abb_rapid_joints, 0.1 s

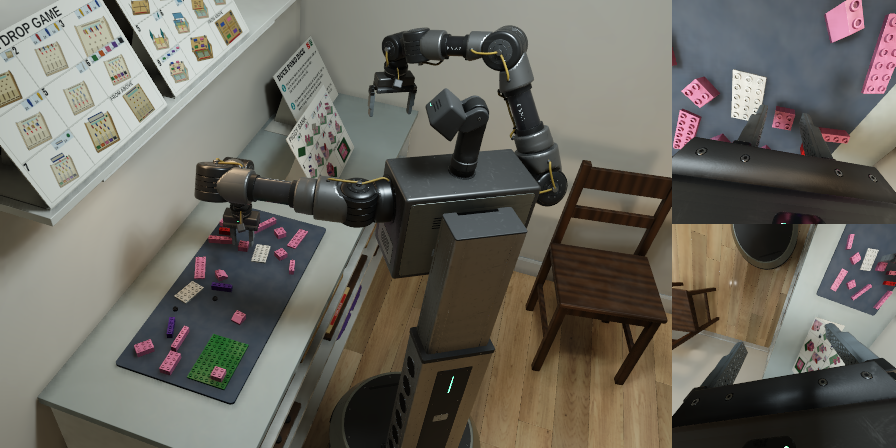R joints 155 -14 -133 84 -24 67 -155, 454 60 1298, 0 0 -100, 0 100 0, 110. L joints 89 69 -118 99 -62 -4 98, 417 523 861, 0 0 -100, 34 94 0, 46. Torso joints 788. Base. Camera -1102 649 2266, 73 -21 -66, -22 -97 6
T_ROB_R: MoveAbsJ [154.8,-14.2,-132.9,83.9,-24.4,67.0,-154.6], vmax, fine, tool0;
T_ROB_R: g_MoveTo 110.0;
T_ROB_L: MoveAbsJ [89.3,69.5,-117.6,98.6,-62.1,-4.0,98.2], vmax, fine, tool0;
T_ROB_L: g_MoveTo 45.6;
Set_torso [788.1];
Set_base [0.0,0.0,0.0];

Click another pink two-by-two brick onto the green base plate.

T_ROB_L: MoveAbsJ [88.3,66.7,-117.0,95.3,-61.7,-3.0,98.5], vmax, fine, tool0;
